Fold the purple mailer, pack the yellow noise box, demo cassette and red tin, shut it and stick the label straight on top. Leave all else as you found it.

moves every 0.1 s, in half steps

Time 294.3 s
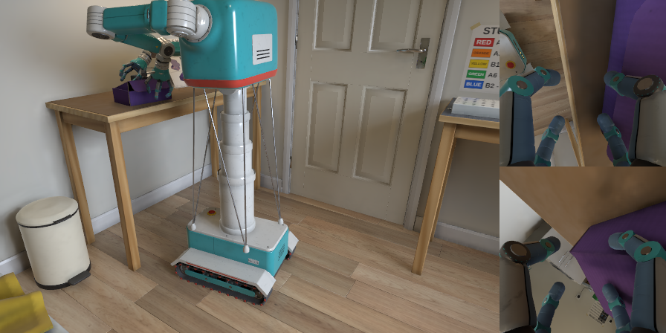C523 R354561666450562440577501436068t500460623i544500624m500542623r460500624e450526719 L396571639472593524404473489066t500539623i540500623m500460623r466500623e371498571

R502498503492512489500i493500499m500496500 L468472527512498513500t500501500r488500501
R504498502496508491500i493500499 L466482528510496513500r488500501
R504500499498506494500 L471490524508498511500r489500500
Ri495500500m500501501 L477494520508498507500r490500500
R503502498500502497500m500502501 L493494508504498502500
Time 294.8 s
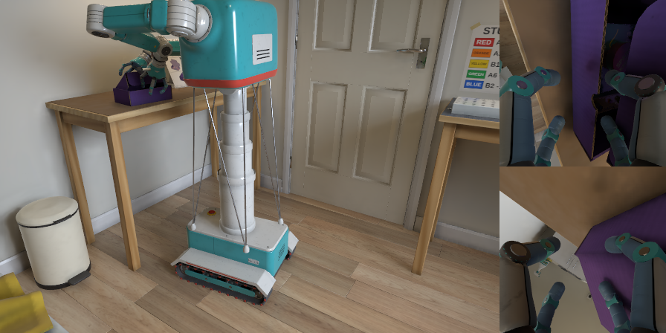C523 R353561667449562440573494432063t500460623i539500623m500536622r460500624e450525719 L389568645463587531407466486067t500540623i540500623m500460623r459500623e371497571

Rm500503501 L508488494499498498500
R503500498500502497500m500504501 L526472478493500490500
R503500500499502496500 L537452470486500485500r495500500e498460494
R501498502498502497500i498500500m500505501e499500498 L534432472484498482500r497500500e500446493
R501498502498502497500i499500500e500498500 L526416481484498482500
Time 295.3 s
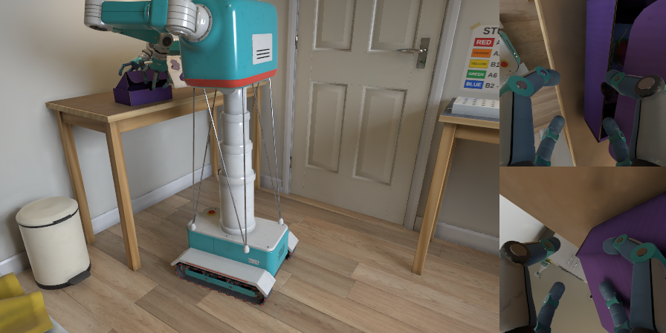C523 R353561668450563440572491431064t500460623i537500623m500537623r460500624e450525718 L395560640471593524404473488067t500540623i540500623m500460623r456500623e371490570

R500500503498504497500i501500500m500505501 L513410490487500482500r499500500
R500500503i502500500m500506501 L502408499489500486500r499500500
R501500502500502497500i503500500m500506501 L496422505490500490500r499500500
Rm500506501 L495444506494498495500r501500500
L498470504498498497500r503500500
